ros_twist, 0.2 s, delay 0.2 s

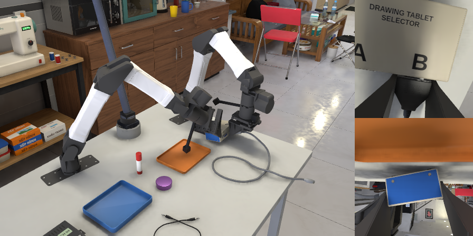R 285 202 37, 3 81 -59, -97 -11 -21, 70. L 321 296 32, -5 2 -100, -13 99 3, 39. Camera 1012 -693 738, -63 61 -48, 69 72 1

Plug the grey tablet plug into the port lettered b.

right_twist: {linear: {x: 0.001, y: -0.002, z: -0.001}, angular: {x: 0.00, y: 0.03, z: -0.03}}
right_gripper: {position: 0.060}
left_twist: {linear: {x: 0.005, y: -0.003, z: -0.004}, angular: {x: -0.03, y: -0.02, z: -0.06}}
left_gripper: {position: 0.029}
